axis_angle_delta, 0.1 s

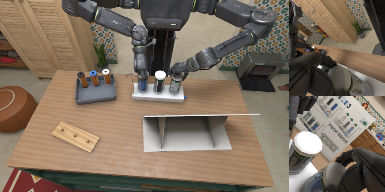R 424 -92 163, -1 0 -100, 98 20 -1, 48, tips 15 9 105, 22 70 105, 4 71 105, -8 35 48, -18 34 44. L 426 85 163, 1 0 -100, 47 88 1, 49, tips 14 -11 105, 20 -72 105, 5 -72 105, -9 -35 47, -18 -35 43. Base. Camera 1013 -55 775, -59 -3 -80, -7 100 2

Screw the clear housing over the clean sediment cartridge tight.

right position: 0.1 -0.2 0.0; rotation: -0.02 -0.02 -1.00 27.0; gripper: 3.4; thumb: 0.0 4.1 -1.4; index: -0.4 -2.5 -0.5; middle: 0.0 -2.4 -0.7; ring: 0.0 0.0 0.0; little: 0.0 0.1 -0.1
left position: -0.3 -0.2 0.0; rotation: 0.00 0.04 -1.00 28.0; gripper: 3.4; thumb: 0.2 -4.2 -1.5; index: -0.2 2.3 -0.4; middle: 0.0 2.4 -0.7; ring: 0.0 -0.1 -0.1; little: 0.0 0.0 0.0
base: 0.0 0.0 0.0
